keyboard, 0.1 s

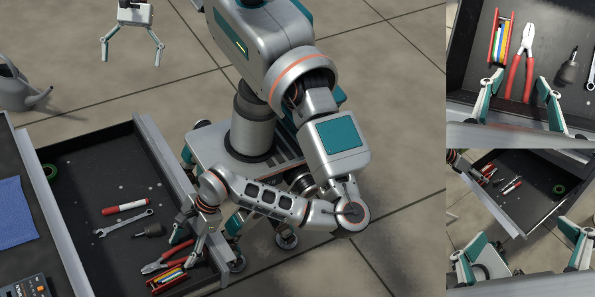R -191 1143 1326, -5 73 -68, -100 1 8, 144. L -11 1374 836, -31 93 -19, -52 0 85, 74. Camera 1398, 6 75 66, 100 -7 0

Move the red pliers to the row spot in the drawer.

L> x40
